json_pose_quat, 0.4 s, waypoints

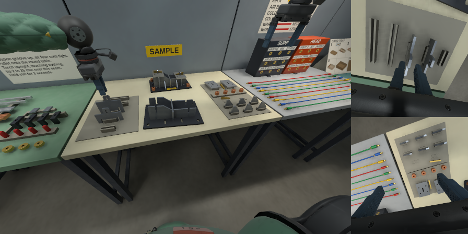R 643 -535 289, 0 0 -100, 0 100 0, 110. L 647 229 130, 0 0 -100, -100 -7 0, 20. Camera 142 -14 390, 73 -12 -67, -16 -99 0
{"right": {"position": [0.643, -0.535, 0.289], "rotation": [0.001, 0.000, -1.000, -0.001], "gripper": 0.110}, "left": {"position": [0.647, 0.229, 0.130], "rotation": [0.000, 0.731, -0.683, 0.000], "gripper": 0.020}}

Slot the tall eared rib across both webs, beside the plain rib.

{"right": {"position": [0.643, -0.534, 0.290], "rotation": [0.000, 0.000, -1.000, 0.000]}, "left": {"position": [0.646, 0.228, 0.074], "rotation": [0.000, 0.731, -0.682, 0.000]}}
